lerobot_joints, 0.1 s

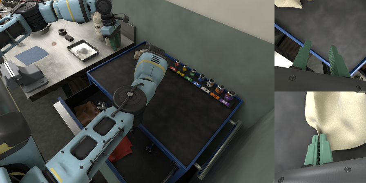R joints 95 -7 -91 26 103 -60 -41, 658 49 158, 19 43 -88, 93 -37 2, 2. L joints 106 32 -88 68 96 -85 -28, 603 211 264, 9 -18 -98, -90 -44 0, 36. Torso joints 496. Base. Camera 188 -381 761, 44 45 -78, 73 -69 1
{"right_j1.pos": 95.4, "right_j2.pos": -6.7, "right_j3.pos": -90.5, "right_j4.pos": 26.5, "right_j5.pos": 103.2, "right_j6.pos": -60.4, "right_j7.pos": -40.5, "right_grip.pos": 2, "left_j1.pos": 106.4, "left_j2.pos": 32.1, "left_j3.pos": -87.7, "left_j4.pos": 68.1, "left_j5.pos": 96.5, "left_j6.pos": -85.0, "left_j7.pos": -27.8, "left_grip.pos": 32, "t1.pos": 496.2, "forward.pos": 0.0, "left.pos": 0.0, "turn_left.pos": 0.0}

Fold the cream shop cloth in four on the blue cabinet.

{"right_j1.pos": 95.2, "right_j2.pos": -7.0, "right_j3.pos": -90.5, "right_j4.pos": 25.9, "right_j5.pos": 103.2, "right_j6.pos": -60.4, "right_j7.pos": -40.8, "right_grip.pos": 0, "left_j1.pos": 106.4, "left_j2.pos": 32.0, "left_j3.pos": -87.7, "left_j4.pos": 68.0, "left_j5.pos": 96.5, "left_j6.pos": -85.0, "left_j7.pos": -27.9, "left_grip.pos": 32, "t1.pos": 496.0, "forward.pos": -0.1, "left.pos": 0.0, "turn_left.pos": 0.0}
